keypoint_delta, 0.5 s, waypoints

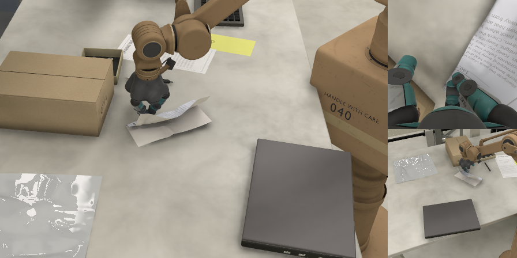R -87 872 1163, -4 99 9, 44 10 -89, 44, tips 0 -77 120, 9 5 120, -9 5 120. Camera 910, 3 62 78, 100 -4 0

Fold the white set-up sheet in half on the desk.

R498522510503500497499499505t500500500i501500500m499500500
